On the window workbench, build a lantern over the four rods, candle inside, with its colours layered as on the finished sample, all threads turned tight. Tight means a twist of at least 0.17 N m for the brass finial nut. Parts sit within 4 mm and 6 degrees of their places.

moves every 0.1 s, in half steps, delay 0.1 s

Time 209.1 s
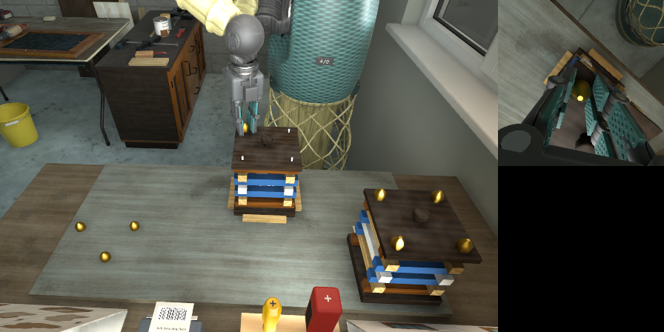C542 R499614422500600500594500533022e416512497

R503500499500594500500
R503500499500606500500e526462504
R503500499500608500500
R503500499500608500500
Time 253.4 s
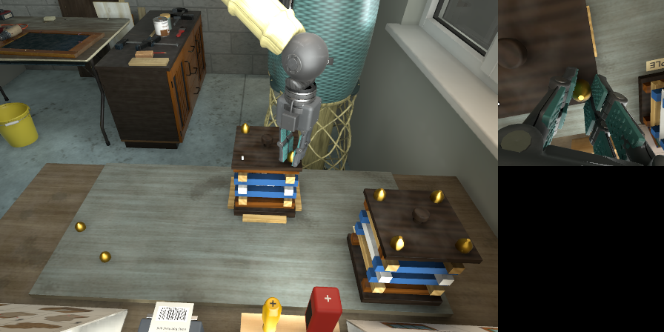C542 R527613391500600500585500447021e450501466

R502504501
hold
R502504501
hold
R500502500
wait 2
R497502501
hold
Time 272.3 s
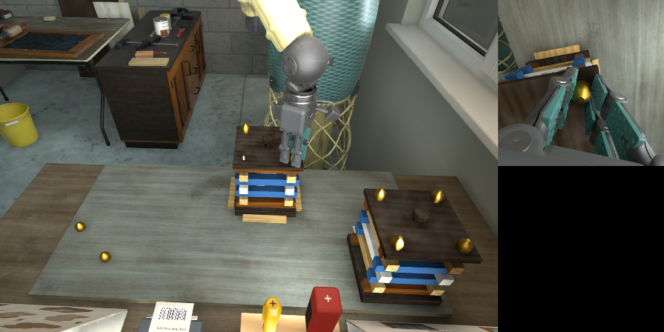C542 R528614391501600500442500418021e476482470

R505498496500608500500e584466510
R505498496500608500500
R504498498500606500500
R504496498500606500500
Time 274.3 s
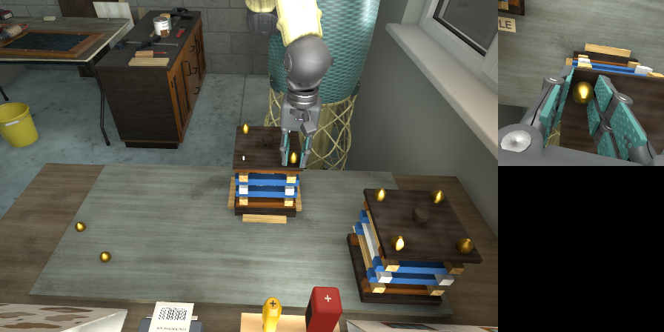C542 R529614391500600500400500509030e505473473

R502500501498396499500e405528490
R502500501500396500500
R500500500500396500500
R500500500500396500500
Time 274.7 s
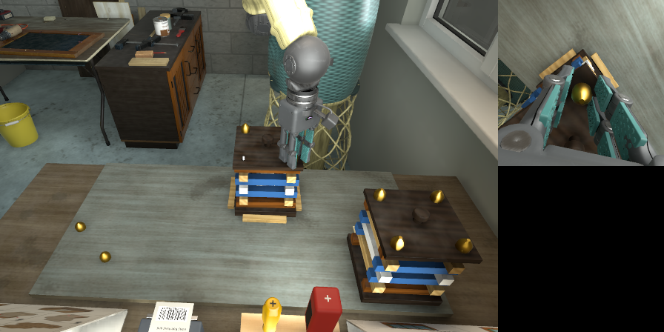C542 R529614391501600500423500436030e485478471

R502500501500396500500e419544489
R502500501500396500500
R500500500500396500500
R500500500498396499500
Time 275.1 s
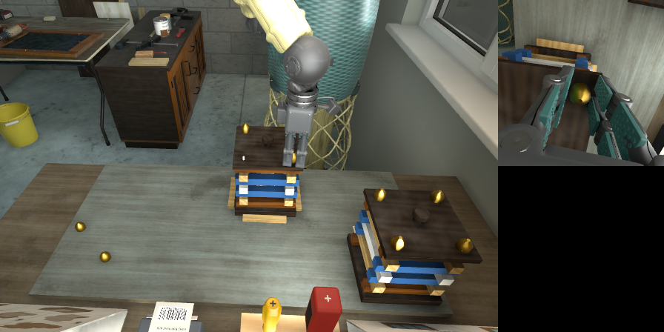C542 R529614391500600500482500402030e468487468

R502500501498396499500e436552488
R502500501500396500500
R500502500500396500500
R502502501500394500500e454550490
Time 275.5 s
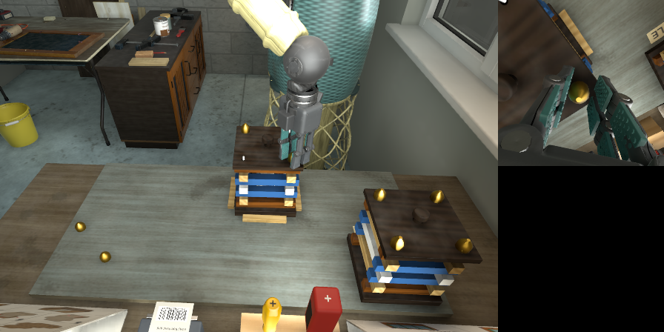C542 R528614391500600500564500423030e455498466

R503500502500394500500
R502500501498396499500
R500500500498396499500e465544492
R500500500500398500500
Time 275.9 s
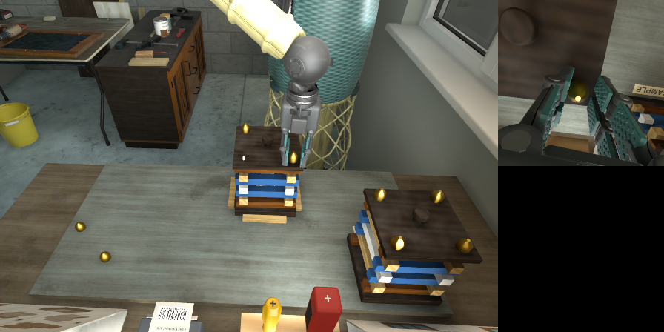C542 R528614391501600500600499492030e446508464

R500500500500416500500
R502500501500442500470e484524495
R503500502500490500500
R500500500500536500500
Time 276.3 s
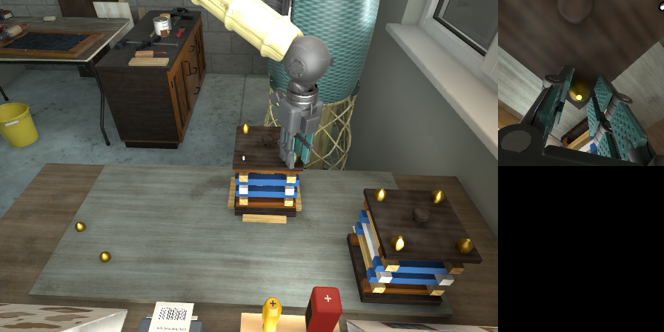C542 R528614391501600500591500542030e441515462

R504500500500574500500e518474504
R507500500500596500500
R506500499500604500500
R504500500500608500500e535456508
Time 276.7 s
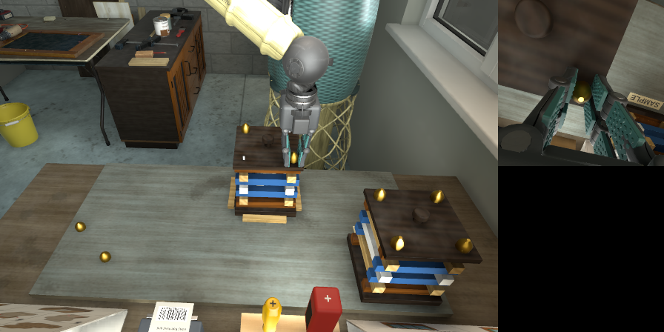C542 R528614391500600500599500488021e445510463

R506500499500608500500
R506500499501608498500
R506500499501608498500e547452508
R506500499500606500500
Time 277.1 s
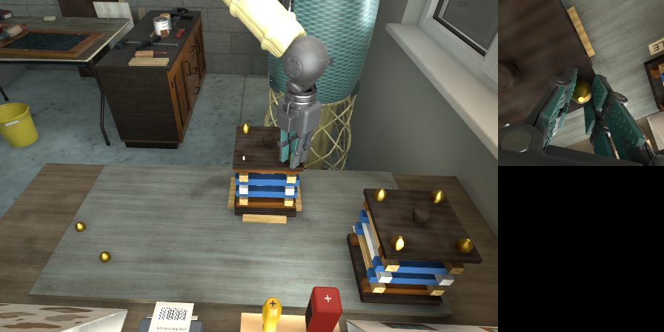C542 R528614391501600500561499421021e453500465

R506500499500606500500e557452510
R506498499500608500500
R506498499500608500500
R506498499500608500500e572454510
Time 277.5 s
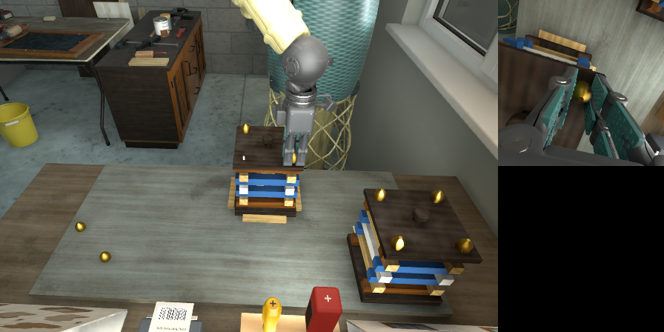C542 R528614391501600500488500401021e464490468

R506498499500608500500
R504498498500608500500
R504498498500608500500
R504498498500608500500
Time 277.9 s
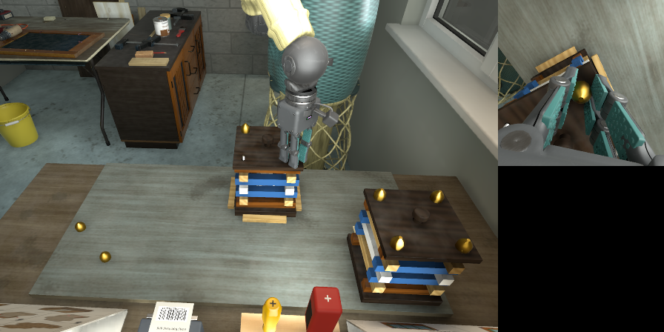C542 R528615391501600500421500439021e480480470

R504498498500606500500
R504498498500608500500e587474508
R504498498500608500500
R504498498500604500500
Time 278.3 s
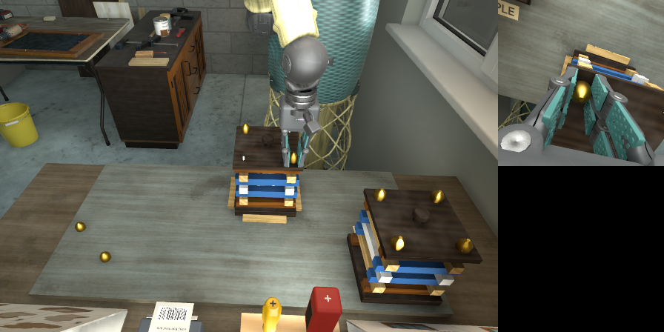C542 R528615391501600500401501513021e498474472

R504498498500586500500
R504496498500564500500
R504496498500538500500
hold
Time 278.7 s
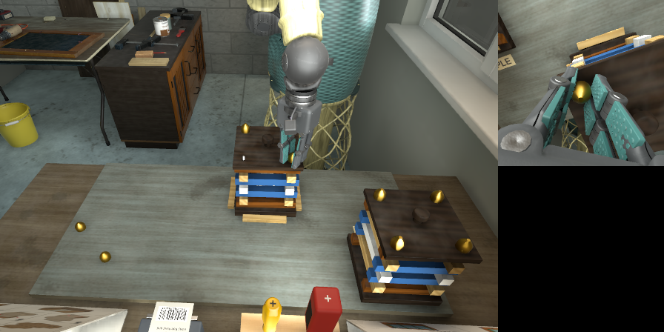C542 R528615391501600500423501564021e514471474

hold
R502500501500500500500
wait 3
R500500500500500500500
hold
hold
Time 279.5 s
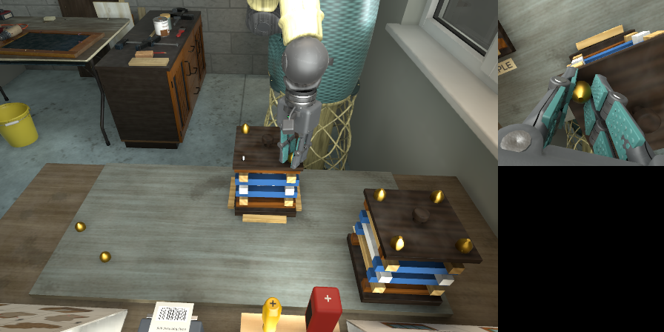C542 R528615391501600500424501565021e515471474

hold
R502500501500498500510
R503498499500480500509
R504498498500454500500
R501498498500426500500
